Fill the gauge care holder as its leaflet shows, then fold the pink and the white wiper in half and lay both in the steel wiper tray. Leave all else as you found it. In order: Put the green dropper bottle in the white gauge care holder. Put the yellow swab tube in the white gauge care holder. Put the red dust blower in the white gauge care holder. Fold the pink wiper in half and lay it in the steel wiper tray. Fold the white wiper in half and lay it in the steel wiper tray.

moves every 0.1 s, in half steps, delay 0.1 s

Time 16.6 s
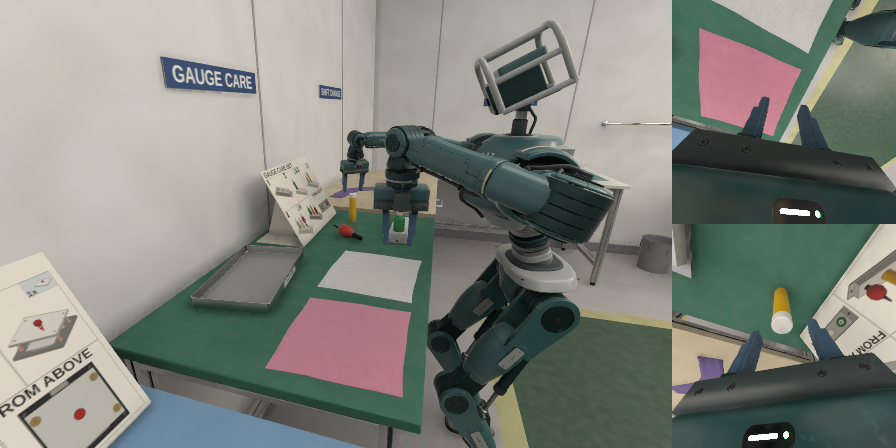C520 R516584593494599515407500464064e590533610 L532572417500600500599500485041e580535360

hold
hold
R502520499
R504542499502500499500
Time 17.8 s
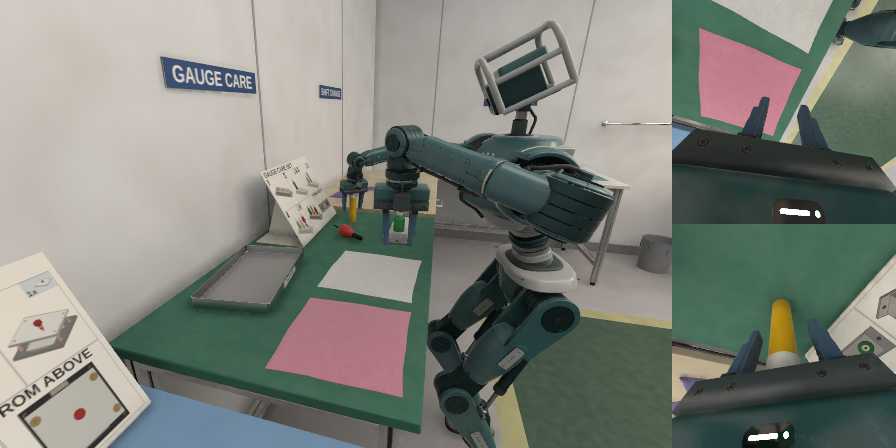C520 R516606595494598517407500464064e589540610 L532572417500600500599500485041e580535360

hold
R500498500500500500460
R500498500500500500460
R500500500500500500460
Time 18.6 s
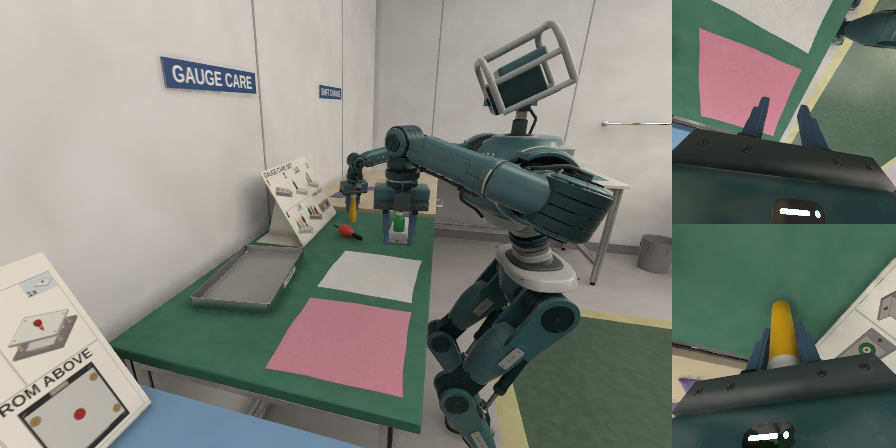C520 R516606595493598517407500464031e589540610 L532572417500600500599500485041e580535360

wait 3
R502476499
R505452496
R519432486
R536428474
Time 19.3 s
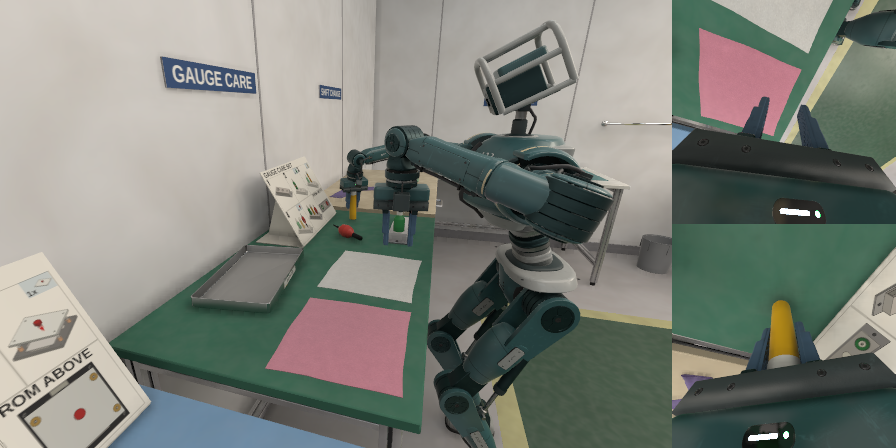C520 R516603595493598517407500464030e590539610 L532573417500600500599500485041e580535360

R556442457
R573464444
R581484437
R583492436
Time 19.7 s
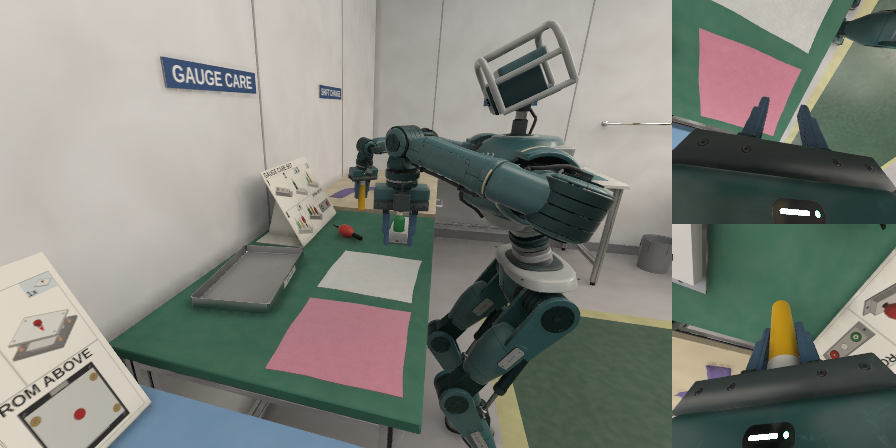C520 R527590587493598517407500464030e597535613 L532573417500600500599500485041e580535360

R585496436e529494512
R585498436e524490509
R583498436
R581502439497502499500
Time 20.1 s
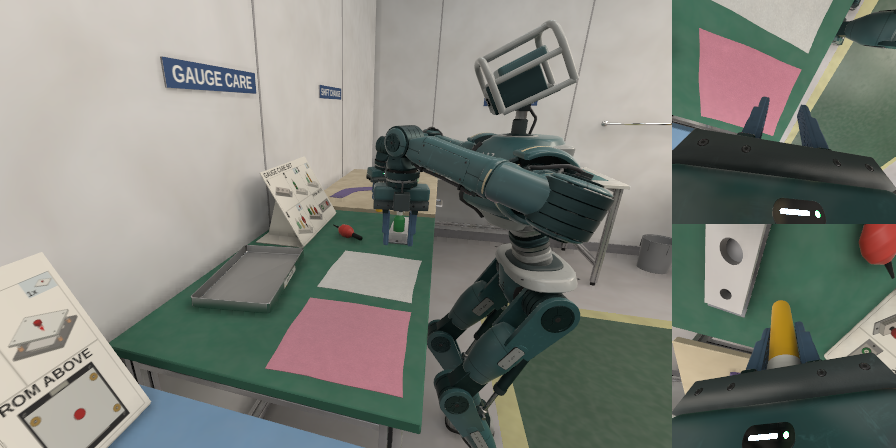C520 R542589575493598517407499464030e602534616 L532572417500600500599500485041e580535360

R573510444
R559520454
R540530468
R524536482
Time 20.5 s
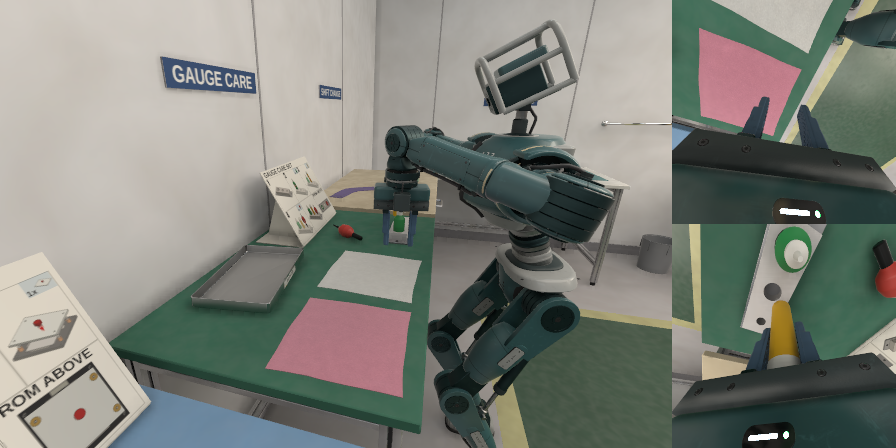C520 R558590563493598517406499465030e603535616 L532572417500600500599500485041e580535360

R510526493
hold
hold
hold
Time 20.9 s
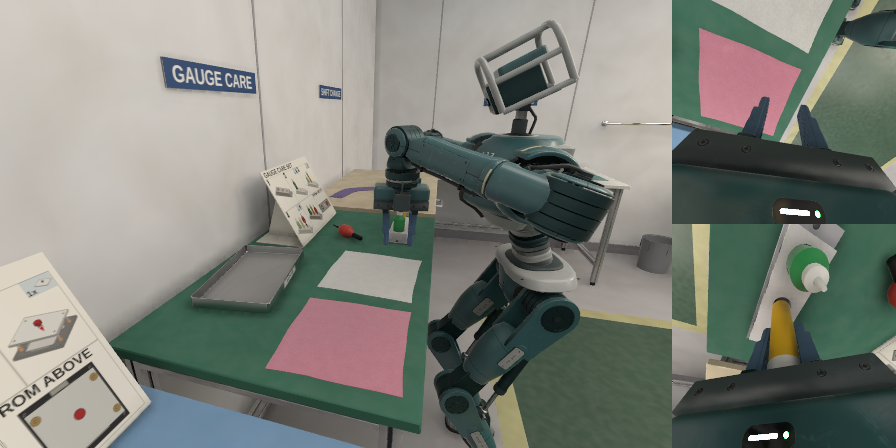C520 R562595560493598516406499465030e603536616 L532572417500600500599500485041e580535360

hold
R499502498501498502500
R499506498501498504500
R499510498501500504500
R500512500
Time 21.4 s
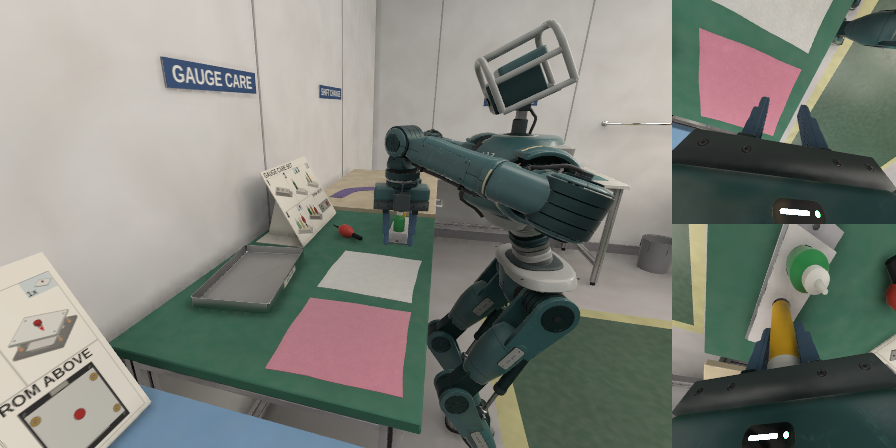C520 R562596559492598517407498464030e602537616 L532572417500600500599500485041e580535360

R500512500
R500512500
R500512500
R500512500
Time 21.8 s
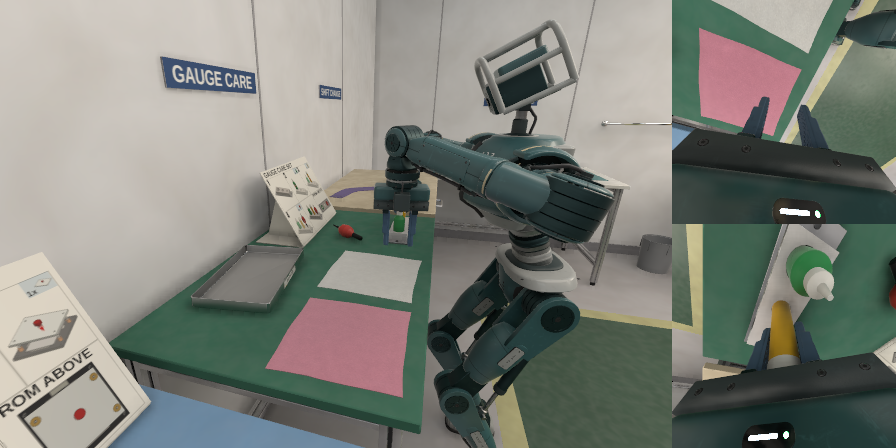C520 R562599560491598517407498464030e602538616 L532572417500600500599500485041e580535360

R500512500500500500500
R500510500
R500512500
R500512500
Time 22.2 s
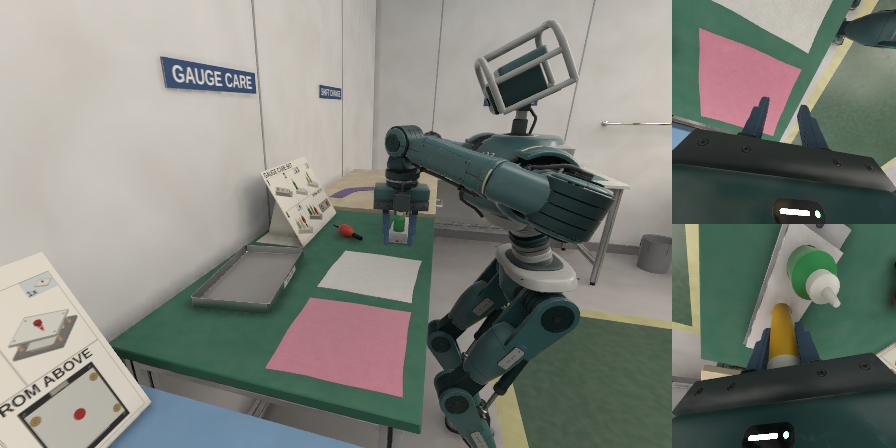C520 R562601560491598517407498464030e602539616 L532572417500600500599500485041e580535360

R500512500
R500510500
R498508501
R498506501
